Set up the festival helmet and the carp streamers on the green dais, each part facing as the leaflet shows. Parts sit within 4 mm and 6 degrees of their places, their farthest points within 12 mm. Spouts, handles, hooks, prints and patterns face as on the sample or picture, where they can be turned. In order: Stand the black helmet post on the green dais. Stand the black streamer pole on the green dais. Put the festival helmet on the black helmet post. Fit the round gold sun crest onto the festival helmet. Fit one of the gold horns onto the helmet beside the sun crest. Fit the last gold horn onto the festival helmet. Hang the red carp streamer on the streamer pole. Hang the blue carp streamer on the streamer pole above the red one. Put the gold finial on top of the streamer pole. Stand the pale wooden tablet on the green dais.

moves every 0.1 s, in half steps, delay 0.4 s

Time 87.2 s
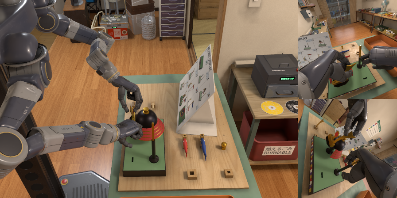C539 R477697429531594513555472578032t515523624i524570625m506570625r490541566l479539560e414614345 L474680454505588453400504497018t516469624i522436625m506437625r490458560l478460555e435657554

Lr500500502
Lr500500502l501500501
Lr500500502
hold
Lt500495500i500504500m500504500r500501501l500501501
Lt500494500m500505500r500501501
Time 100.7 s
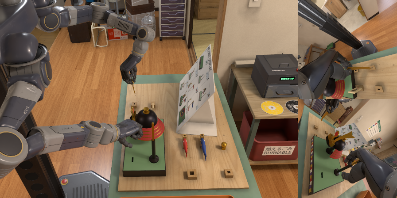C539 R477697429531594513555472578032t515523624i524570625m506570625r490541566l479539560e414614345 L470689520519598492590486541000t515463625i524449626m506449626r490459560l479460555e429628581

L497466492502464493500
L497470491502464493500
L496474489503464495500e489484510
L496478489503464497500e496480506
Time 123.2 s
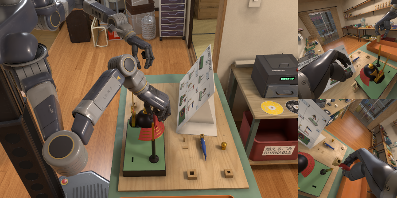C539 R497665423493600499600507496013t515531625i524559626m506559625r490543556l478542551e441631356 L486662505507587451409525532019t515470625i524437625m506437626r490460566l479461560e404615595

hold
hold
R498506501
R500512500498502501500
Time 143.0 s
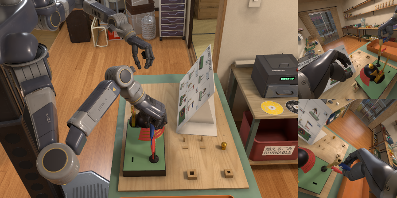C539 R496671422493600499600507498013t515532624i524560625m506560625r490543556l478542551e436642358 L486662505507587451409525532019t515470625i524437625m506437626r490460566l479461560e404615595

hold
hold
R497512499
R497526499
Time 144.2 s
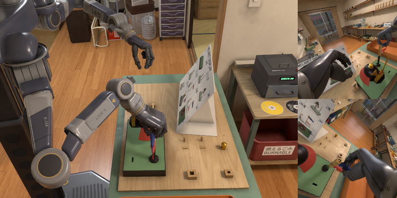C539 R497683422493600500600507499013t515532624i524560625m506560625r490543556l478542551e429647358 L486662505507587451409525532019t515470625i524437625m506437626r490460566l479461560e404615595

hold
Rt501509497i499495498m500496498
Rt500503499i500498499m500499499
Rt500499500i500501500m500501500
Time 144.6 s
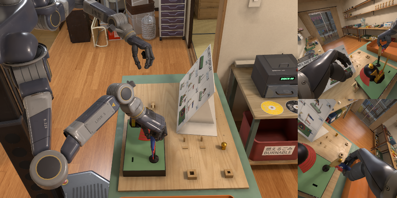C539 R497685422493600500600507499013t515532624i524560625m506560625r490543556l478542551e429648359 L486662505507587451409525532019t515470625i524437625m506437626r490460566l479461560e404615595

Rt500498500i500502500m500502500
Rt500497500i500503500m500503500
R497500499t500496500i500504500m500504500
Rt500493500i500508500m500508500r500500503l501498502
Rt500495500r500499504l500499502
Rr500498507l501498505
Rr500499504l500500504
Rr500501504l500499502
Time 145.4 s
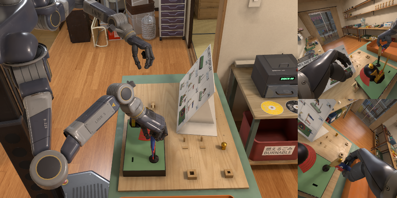C539 R496686422493600500600507499022t515527624i524564625m507565625r490543556l478542551e429648359 L486662505507587451409525532019t515470625i524437625m506437626r490460566l479461560e404615595

Rr500500502l500500502
Rr500500502
hold
Rr500500501l501500502
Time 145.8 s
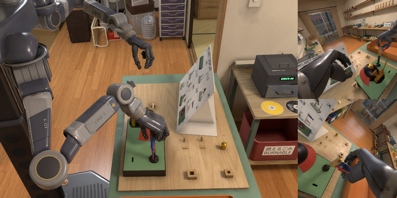C539 R496685422493600500600507499032t515523624i524570625m507570625r490541562l478540556e429648359 L486662505507587451409525532019t515470625i524437625m506437626r490460566l479461560e404615595

Rr500499501
hold
R498496501r500499501
R497484499
R499466496
R509440495
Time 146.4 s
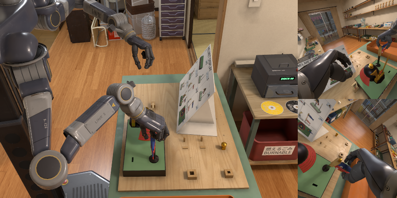C539 R496685422493600500600507499032t515523624i524570625m507570625r490540565l479539559e429648359 L486662505507587451409525532019t515470625i524437625m506437626r490460566l479461560e404615595

R524422496t500498500i500502500m500502500e547456495
R551428502e565450504
R577446510502500499500e572460518
R589470521506502498500e569476529
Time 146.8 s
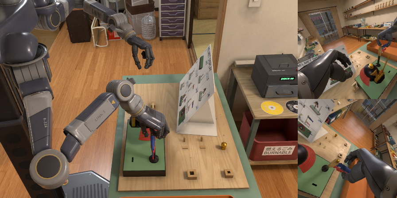C539 R497678421493600500600507499032t515523624i524570625m507570625r490540566l479540559e431645358 L486662505507587451409525532019t515470625i524437625m506437626r490460566l479461560e404615595

R592490528509506497500e561490536
R591506533513508496500e555502543
R588516536515508495500e546508543
R589522538515510493500e543512545
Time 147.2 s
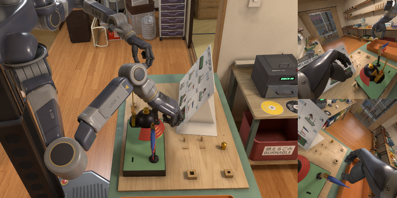C539 R513666424493600502600507499036t514521624i524572625m507572625r490540566l479540559e446637361 L486662505507587451409525532019t515470625i524437625m506437626r490460566l479461560e404615595

R589522538515510493500e541510547
R589524540516510492500e540508550
R589522540516510492500
R589524538515510493500
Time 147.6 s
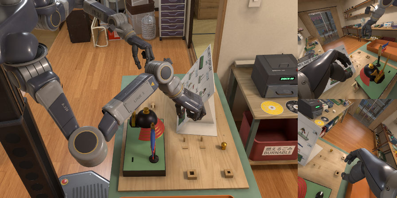C539 R533669432496599513600505493036t514521624i524572625m507572625r490540566l479540559e457637371 L486662505507587451409525532019t515470625i524437625m506437626r490460566l479461560e404615595

R586528536515508493500
R581540534515508493500
R572554533513508494500e529504568
R556574528509506495500e522508564
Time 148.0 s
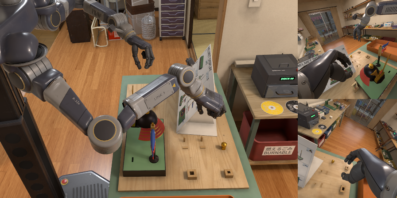C539 R554673442501597525599502487036t514521624i524572625m507572625r490540566l479540559e466638383 L486662505507587451409525532019t515470625i524437625m506437626r490460566l479461560e404615595

R540588518504504494500e514518561
R523596511e508524556
R511594507501502497500
R503574503499502498500
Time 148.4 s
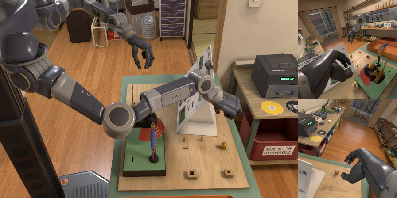C539 R570685450505594534598501482036t514521624i524572625m507572625r490540566l479540559e472639398 L486662506507587451409525532019t515470625i524437625m506437626r490460566l479461560e404614595

R498548501
R497522499
hold
hold
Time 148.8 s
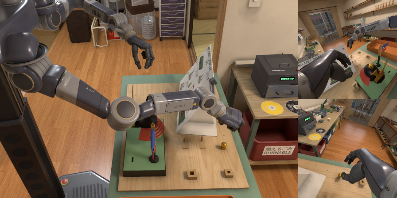C539 R574704453506594535598500481036t514521624i524572625m507572625r490540566l479540559e473644408 L486662506507587451409525532019t515470625i524437625m506437626r490460566l479461560e404615595

hold
hold
hold
R496496499
hold
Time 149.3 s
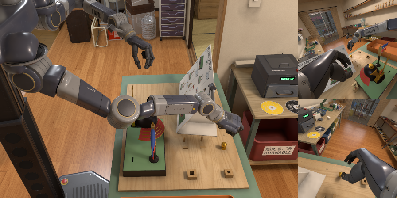C539 R574707453507594534598500481036t514521624i524572625m507572625r490540566l479540559e473644410 L486662505507587451409525532019t515470625i524437625m506437626r490460566l479461560e404615595

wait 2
Re505492503
Re509480497
Re511474496
Re512472498
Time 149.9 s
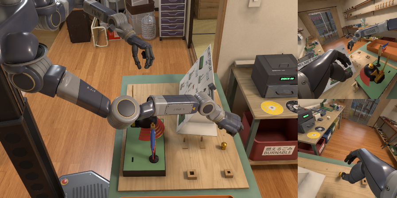C539 R574707453507594534598500481036t514521624i524572625m507572625r490540566l479540559e473644410 L486662506507587451409525532019t515470625i524437625m506437626r490460566l479461560e404615595

Re513472500
Re511472502
Re510472505
Re511472507
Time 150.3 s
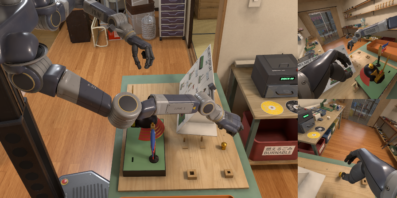C539 R574707453507594534598500481036t514521624i524572625m507572625r490540566l479540559e475640408 L486662506507587451409525532019t515470625i524437625m506437626r490460566l479461560e404615595

Re510474509
Re510476511
Re509476514
Re508478516
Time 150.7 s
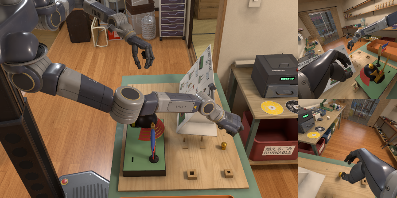C539 R574707452507594534598500481036t514521624i524572625m507572625r490540566l479540559e477633408 L486662505507587451409525532019t515470625i524437625m506437626r490460566l479461560e404615595

Re506478517
Re506482517
Re506486519
Re505486520
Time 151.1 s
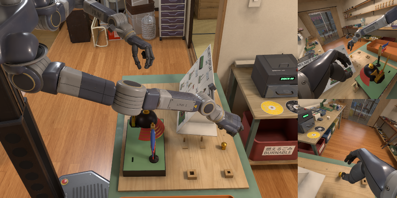C539 R574707453507594534598500481036t514521624i524572625m507572625r490540566l479540559e479627410 L486662505507587451409525532019t515470625i524437625m506437626r490460566l479461560e404615595

Re504490518
hold
hold
hold
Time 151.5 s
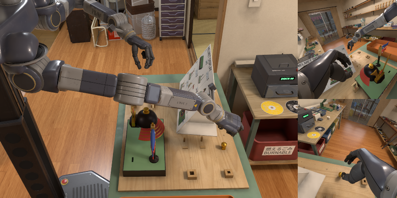C539 R574707452507594534598500481036t514521624i524572625m507572625r490540566l479540559e480622413 L486662506507587451409525532019t515470625i524437625m506437626r490460566l479461560e404615595

hold
R496506499e499514504 L497508499e504510499
R496520499e499528504 L497522499e504524499
R496536499e499542504 L497536499e504538499
R496546499e499554504 L499546498e504548499
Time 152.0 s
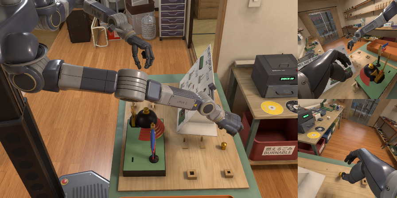C539 R574707453507594534598500481036t514521624i524572625m507572625r490540566l479540559e480621414 L486662505507587451409525532019t515470625i524437625m506437626r490460566l479461560e404615595

R498546501e497554505 L499546498e504546499
R498544501e498552507 L497546499e504546499
R496542499e499550504 L497544497e502546499
R495536497e500544500 L497538497e502542499
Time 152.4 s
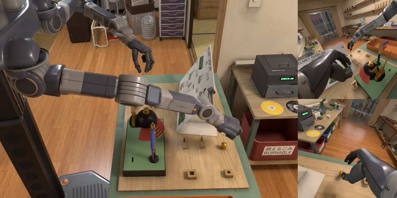C539 R574715452507594534598500481036t514521624i524572625m507572625r490540566l479540559e480629414 L486670506507587451409525532019t515470625i524437625m506437626r490460566l479461560e404622595

R495536497e501544502 L497536499e502542499
R496536499e499546503 L497536499e502540499
R496532501e499540504 L497534499e504536499
R497526499e501532502 L497528499e504532499
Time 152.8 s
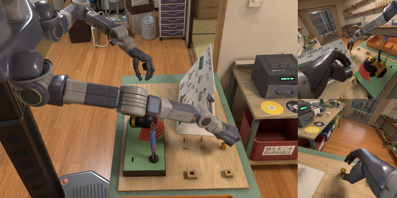C539 R574724453507594534598500481036t514521624i524572625m507572625r490540566l479540559e480639414 L486680505507587451409525532019t515470625i524437625m506437626r490460566l479461560e404632595

R496514499e502520499 L497514499e502522499
hold
hold
hold
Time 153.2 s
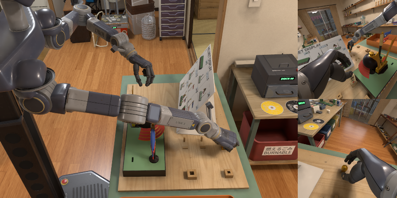C539 R574732453507594534598500481036t514521624i524572625m507572625r490540566l479540559e480647414 L486687505507587451409525532019t515470625i524437625m506437626r490460566l479461560e404640595

hold
Rt501501500i500499500m500499500
Rt501505500i500495500m500495500
hold
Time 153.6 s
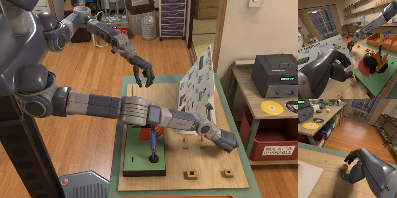C539 R574732452507594534598500481036t514521624i524572625m507572625r490540566l479540559e480647414 L486687505507587451409525532019t515470625i524437625m506437626r490460566l479461560e404640595

Rt500504500i500495500m500495500
Rt500504500i500495500m500495500
Ri500495500m500495500
Rt500504500i500495500m500495500
Rt500504500i500495500m500495500
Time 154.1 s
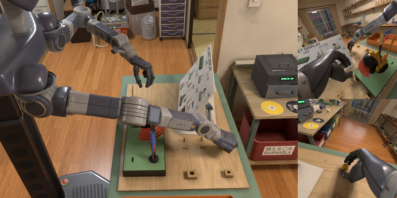C539 R574732453507594534598500481027t515526624i524567625m507567625r490540566l479540559e480647414 L486688506507587451409525532019t515470625i524437625m506437626r490460566l479461560e404640595

Rt500499500i499500500m500495500
Rt500501500i499498500m500499500
Rt500508498i499496498m500497498r500500499l500500499
Rt501515496i499492498m499495497r500500497l500500497
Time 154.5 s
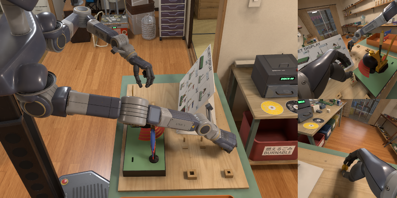C539 R574732453507594534598500481019t515529624i524563626m507562626r490540566l479540559e480647414 L486688506507587451409525532019t515470625i524437625m506437626r490460566l479461560e404640595

Rt501513497i499493498
Rt501513496r500500497
Ri499492498m500495498r500500497l501501498
Rl501501498
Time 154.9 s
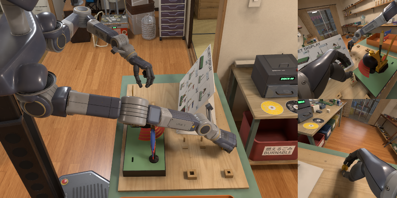C539 R574732453507594534598500481017t515529624i524562625m507560625r490540565l478540558e480647414 L486688506507587451409525532019t515470625i524437625m506437626r490460566l479461560e404640595

Rr500500497l501501498
Rt501513496i498491497m500494498r500501497l500500498
R496494499l500500498 L497494499
R496482499t501514496r500501497l500500498e499490503 L497484499e504486499
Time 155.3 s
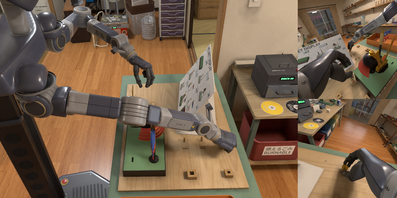C539 R574732453507594534598500481016t515530624i524562626m506560625r490540561l479540555e480647414 L486688506507587451409525532019t515470625i524437625m506437626r490460566l479461560e404640595

R497466499l500501498e499474504 L497468499e504470499
R496452499r500501498e501462502 L497456499e504460499
R494444500t502515496r500501499l500501499e501452497 L497446497e504456499
R497448499e500458500 L497450497e504458499
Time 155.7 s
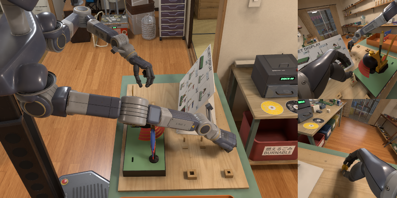C539 R574731453507594534598500481015t515530624i524562626m506560625r490541558l478541553e480645414 L486686506507587451409525532019t515470625i524437625m506437626r490460566l479461560e404639595

R497462499i499491497r500502499e499470503 L497462499e504466499
R496468499t502516495e499476503 L499468498e504472499
R496462499m500494497e499470503 L499464498e504468499
R497456497i498490497e499462504 L497458499e504460499
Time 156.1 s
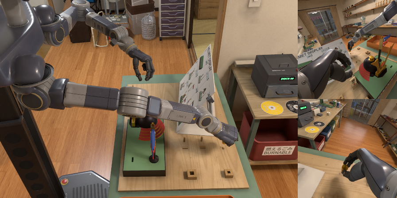C539 R574720453507594534598500481015t515530624i524562626m506560625r490542556l478542551e481635413 L486675505507587451409525532019t515470625i524437625m506437626r490460566l479461560e404629595

R496456499e499464504 L496458499e502460499
R496462501e499472504 L497464499e501462497
R496474499e498482507 L497474499e504470499
R496488499 Le504486499
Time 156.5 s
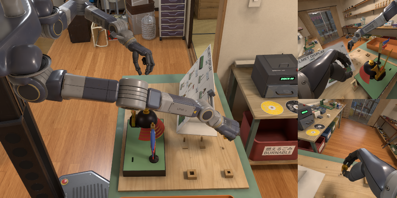C539 R574712452507594534598500481015t515530624i525561626m506559625r490543556l478542551e481627413 L486667505507587451409525532019t515470625i524437625m506437626r490460566l479461560e404621595

hold
hold
hold
hold
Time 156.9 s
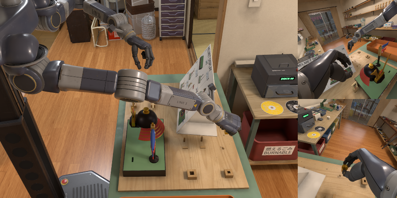C539 R574707453507594534598500481015t515530624i525561626m506559625r490543556l478542551e480621414 L486662506507587451409525532019t515470625i524437625m506437626r490460566l479461560e404614595

hold
Re497512497
Re497522491
Re494524487
Re494524487
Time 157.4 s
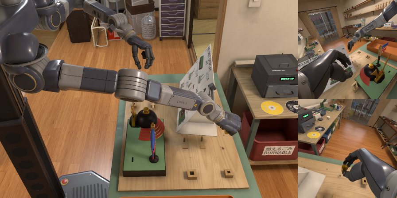C539 R574707453507594534598500481015t515530624i525561626m506559625r490543556l478542551e480621414 L486662506507587451409525532019t515470625i524437625m506437626r490460566l479461560e404615595

Re495524491
Re493526492
Re491526492
Re492528494
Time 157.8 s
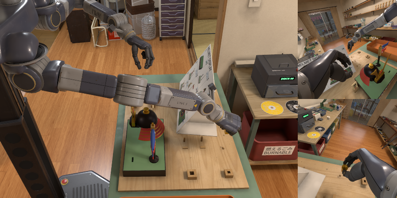C539 R574707453507594534598500481015t515530624i525561626m506559625r490543556l478542551e479625411 L486662506507587451409525532019t515470625i524437625m506437626r490460566l479461560e404615595

Rt503516495i497489496m499495498e491528499
Re492528501
Re492528503
Re491528503
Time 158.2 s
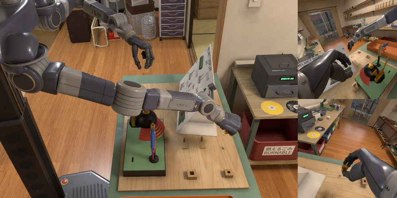C539 R574707453507594534598500481015t515530624i525561626m506559625r490543556l478542551e478630408 L486662506507587451409525532019t515470625i524437625m506437626r490460566l479461560e404615595

Re491528505
Re490528508
Re491526511
R496498499e490526514
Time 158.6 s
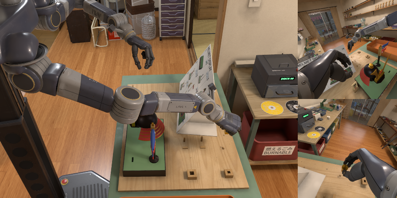C539 R574707453507594534598500481015t515530624i524562626m505559625r490543556l478542551e476636408 L486662506507587451409525532019t515470625i524437625m506437626r490460566l479461560e404615595

Re491526516
Re491524518
Re493520517
R493486498
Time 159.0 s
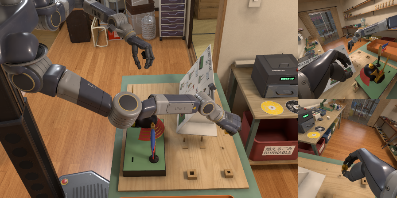C539 R574707453507594534598500481015t515530624i524562626m505559625r490543556l478542551e474642408 L486662506507587451409525532019t515470625i524437625m506437626r490460566l479461560e404615595

R492468496
R491438492 L497498497
R488412489500500500500
R487398487
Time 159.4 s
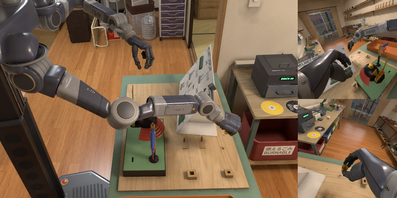C539 R574706453507594534598500481015t515530624i524562626m505559625r490543556l478542551e472646410 L486662506507587451409525532019t515470625i524437625m506437626r490460566l479461560e404615595

R485396488
R478398486498500501500
R468402486t502516495m501496499
R450414483499500503500
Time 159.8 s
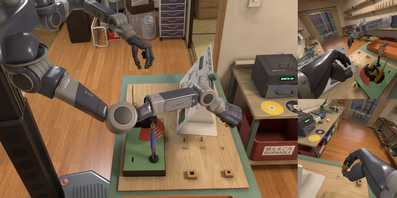C539 R572689450507594534598500481015t515530624i524562626m505559625r490543556l478542551e471644402 L486662505507587451409525532019t515470625i524437625m506437626r490460566l479461560e404615595

R428432480e481494449
R410456478
R399476477
R396488478499500503500
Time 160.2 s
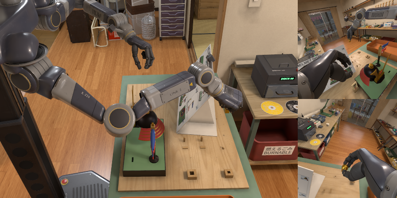C539 R565668447507594533598500480015t515530624i524562626m506559625r490543556l478542551e470640394 L486662505507587451409525532019t515470625i524437625m506437626r490460566l479461560e404615595

R396494480e452526457
R397496482499498503500e451524460
R396496480499498503500e448528465
R394496479e449526473
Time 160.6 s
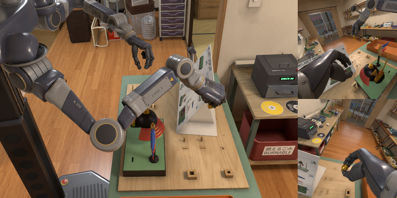C539 R545661442507594532598500480015t515530624i524562626m507560625r490543556l478542551e461645382 L486662505507587451409525532019t515470625i524437625m506437626r490460566l479461560e404615595

R394494479499500503500e447526474
R394494481e446524478
R397496482499498503500e445522481
R410508484e443524488
